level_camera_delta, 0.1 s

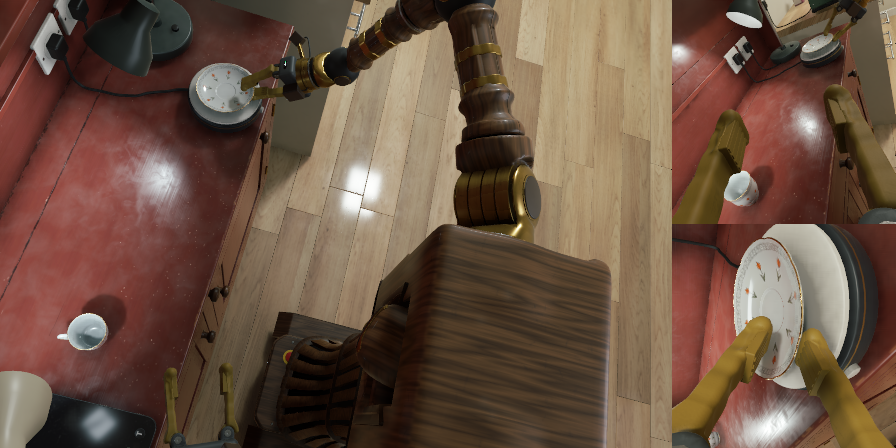R -12 967 653, -83 55 4, 55 83 -3, 20. L -57 787 49, -15 13 98, 97 20 12, 59. Camera 1037, 16 93 34, 99 -17 0

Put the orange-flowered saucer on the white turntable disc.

R510498500500500500499 L487518505487497493481
